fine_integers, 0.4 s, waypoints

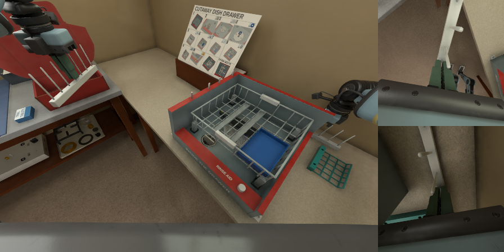R 578 -584 40, 2 0 -100, 66 -75 1, 3. L 603 393 290, 0 1 -100, -1 -100 -1, 3. Base. Camera 200 0 501, 65 0 -76, 0 -100 0
57818,-58353,4017,29335,11044,218,339,60260,39339,29036,-31335,89,-8,304,0,0,0

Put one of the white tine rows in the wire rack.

57713,-58348,5917,29327,11043,220,44,60249,39336,29059,-31307,-59,-9,0,57,25,4
